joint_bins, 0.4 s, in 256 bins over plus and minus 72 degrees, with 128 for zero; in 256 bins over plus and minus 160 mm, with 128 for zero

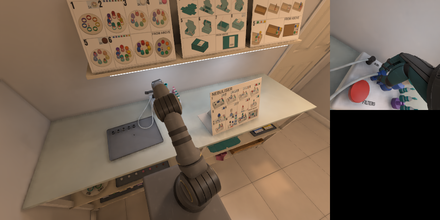R joints -10 54 -20 68 2 23 20, 683 -43 114, 3 -4 -100, 95 -32 4, 9, tips 13 28 104, 21 50 105, 6 51 105. Torso joints 586. Base. Head -19 49. Camera 14 134 735, 63 -21 -75, -32 -95 0

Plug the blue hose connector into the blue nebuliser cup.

128 130 128 128 128 127 128 0 128 128 128 128 128 128 128 128 128 128 128 128 128 128 128
